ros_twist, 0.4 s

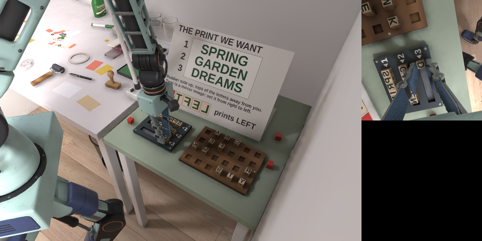R 374 197 41, 8 -8 -99, -71 -70 0, 21. Base. Camera 316 -364 673, 14 69 -71, 98 -21 -1

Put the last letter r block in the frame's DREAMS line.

twist: {linear: {x: -0.001, y: 0.000, z: 0.008}, angular: {x: 0.00, y: 0.00, z: 0.00}}
gripper: {position: 0.028}
cmd_vel: {linear: {x: 0.000, y: 0.000}, angular: {z: 0.000}}
